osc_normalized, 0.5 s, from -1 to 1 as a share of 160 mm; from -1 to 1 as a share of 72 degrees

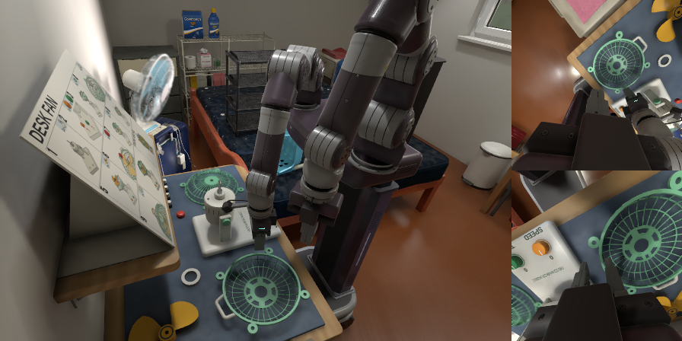R 352 147 95, -4 0 -100, 26 97 -1, 31. L 317 313 283, -1 0 -100, 66 -76 -1, 0. Base. Camera 605 650 754, -34 -74 -58, -93 37 6

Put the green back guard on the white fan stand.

[0.048, 0.028, -0.043, -0.009, -0.018, 0.043, 0.34, -0.001, -0.002, 0.001, 0.000, 0.000, 0.000, 0.89, 0.000, 0.000, 0.000]
